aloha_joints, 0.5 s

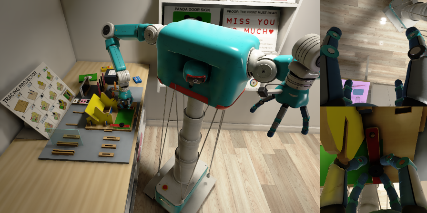R joints 11 84 -65 133 42 -58 -101, 185 -392 59, 1 -1 -100, -97 26 -1, 36, tips 0 -24 123, 24 0 123, 0 25 124, -24 0 123. L joints 10 110 19 127 -56 99 -45, 265 390 464, 0 0 -100, 0 -100 0, 126, tips 0 73 123, 73 0 123, 0 -73 123, -73 0 123. Torso joints 599. Base. Camera 829 377 862, -61 -47 -63, -62 78 2
[0.171, 1.918, 0.332, 2.222, -0.986, 1.727, -0.790, 1.00, 0.000, 0.073, 0.123, 0.073, 0.000, 0.123, 0.000, -0.073, 0.123, -0.073, 0.000, 0.123, 0.193, 1.472, -1.142, 2.313, 0.733, -1.007, -1.756, 0.28, 0.000, -0.024, 0.123, 0.024, 0.000, 0.123, 0.000, 0.025, 0.124, -0.024, 0.000, 0.123, 0.599, 0.000, 0.000, 0.000]

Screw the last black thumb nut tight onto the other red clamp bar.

[0.171, 1.919, 0.331, 2.221, -0.986, 1.727, -0.791, 1.00, 0.000, 0.073, 0.123, 0.073, 0.000, 0.123, 0.000, -0.073, 0.123, -0.073, 0.000, 0.123, 0.106, 1.452, -1.052, 2.308, 0.741, -1.026, -1.321, 0.22, 0.000, -0.016, 0.123, 0.015, 0.000, 0.123, 0.000, 0.023, 0.123, -0.015, 0.000, 0.123, 0.599, 0.000, 0.000, 0.000]
